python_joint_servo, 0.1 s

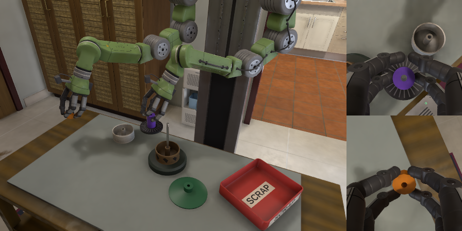R joints 24 -5 66 44 152 91 -120, 605 -434 983, 43 -20 -88, -36 -93 4, 9, tips 19 -12 145, 18 13 146, -18 14 146, -18 -14 145. L joints -41 -17 66 61 154 89 -117, 490 -158 990, 42 -37 -83, -67 -74 -1, 3, tips 18 12 143, 18 -7 142, -18 -22 146, -18 21 146. Torso joints 789. Base. Camera 1142 232 1467, -77 -34 -54, -41 91 2
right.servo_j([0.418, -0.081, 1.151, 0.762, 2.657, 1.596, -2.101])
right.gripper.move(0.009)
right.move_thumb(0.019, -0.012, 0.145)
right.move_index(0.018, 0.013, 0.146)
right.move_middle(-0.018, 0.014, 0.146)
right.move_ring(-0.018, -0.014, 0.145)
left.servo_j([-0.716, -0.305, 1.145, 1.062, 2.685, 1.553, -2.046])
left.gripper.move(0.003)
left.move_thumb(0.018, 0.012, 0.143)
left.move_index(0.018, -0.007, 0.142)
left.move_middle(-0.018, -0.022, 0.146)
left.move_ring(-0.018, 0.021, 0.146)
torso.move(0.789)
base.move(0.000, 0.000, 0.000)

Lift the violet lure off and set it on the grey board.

right.servo_j([0.419, -0.082, 1.151, 0.763, 2.658, 1.596, -2.102])
right.gripper.move(0.000)
right.move_thumb(0.018, -0.004, 0.142)
right.move_index(0.019, 0.000, 0.141)
right.move_middle(-0.017, 0.001, 0.141)
right.move_ring(-0.017, 0.000, 0.140)
left.servo_j([-0.714, -0.296, 1.049, 1.048, 2.739, 1.419, -1.996])
left.move_thumb(0.018, 0.012, 0.142)
left.move_index(0.018, -0.006, 0.142)
left.move_middle(-0.018, -0.006, 0.140)
left.move_ring(-0.018, 0.005, 0.141)
